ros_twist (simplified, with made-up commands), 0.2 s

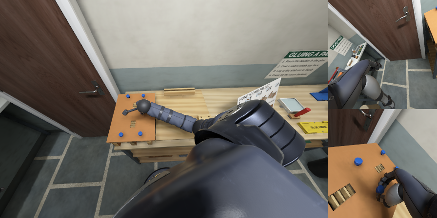R 535 -178 120, 1 -1 -100, 97 -25 1, 21, tips 15 29 124, 24 65 125, 6 64 125, -10 43 56, -22 42 51. L 379 420 299, 0 0 -100, -100 0 0, 96, tips 15 12 123, 21 -106 124, 4 -106 125, -13 -107 122, -28 -104 102. Base. Head -38 55. Camera 106 -43 766, 45 -35 -82, -61 -79 0

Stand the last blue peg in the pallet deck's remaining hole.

right_twist: {linear: {x: 0.002, y: -0.001, z: -0.001}, angular: {x: 0.00, y: 0.00, z: 0.00}}
right_gripper: {position: 0.027}
right_thumb: {thumb_x: 0.000, thumb_y: -0.018, thumb_z: 0.001}
right_index: {index_x: 0.000, index_y: 0.019, index_z: 0.001}
right_middle: {middle_x: 0.001, middle_y: 0.018, middle_z: 0.001}
right_ring: {ring_x: 0.000, ring_y: 0.000, ring_z: 0.000}
right_little: {little_x: 0.000, little_y: 0.000, little_z: 0.000}
left_twist: {linear: {x: 0.000, y: 0.000, z: 0.000}, angular: {x: 0.00, y: 0.00, z: 0.00}}
left_gripper: {position: 0.096}
left_thumb: {thumb_x: 0.000, thumb_y: 0.000, thumb_z: 0.000}
left_index: {index_x: 0.000, index_y: 0.000, index_z: 0.000}
left_middle: {middle_x: 0.000, middle_y: 0.000, middle_z: 0.000}
left_ring: {ring_x: 0.000, ring_y: 0.000, ring_z: 0.000}
left_little: {little_x: 0.000, little_y: 0.000, little_z: 0.000}
cmd_vel: {linear: {x: 0.000, y: 0.000}, angular: {z: 0.00}}
head: {pan: 0.00, tilt: 0.00}
